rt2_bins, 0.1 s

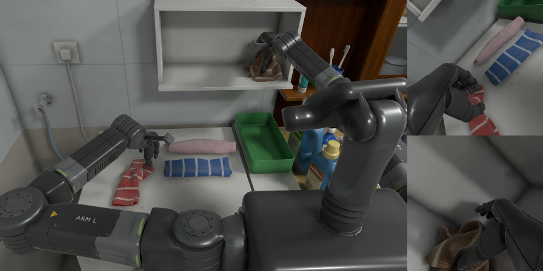R 801 -48 375, 55 2 -84, 84 4 55, 96, tips 15 -11 123, 21 105 124, 4 106 126, -13 106 121, -27 100 105. L 463 351 152, 7 -2 -100, -98 20 -8, 26, tips 15 -26 124, 21 -67 126, 4 -68 125, -12 -68 122, -28 -70 109. Base. Camera -301 249 786, 81 -7 -58, -6 -100 3

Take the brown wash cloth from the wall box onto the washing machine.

0 128 128 128 128 128 128 21 128 128 128 128 128 128 128 128 128 128 128 128 128 128 128 128 128 128 128 128 128 183 128 128 128 128 128 128 128 128 128 128 128 128 128 128 128 128 128 128
